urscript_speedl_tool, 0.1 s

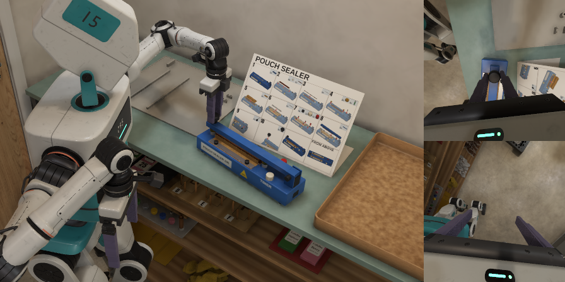R -173 984 839, 0 100 0, -18 0 -98, 128. L 45 1109 1496, 0 100 0, 52 0 85, 34. Base. Camera 1250, 2 63 77, 100 -3 0

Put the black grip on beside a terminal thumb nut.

speedl(in_tool([0.000, 0.000, 0.000, 0.00, 0.00, 0.00]), a=5) # right
rq_move(0) # right
speedl(in_tool([0.000, 0.000, 0.000, -0.01, 0.01, 1.99]), a=5) # left
rq_move(200) # left
set_base([0.000, 0.000, 0.00])
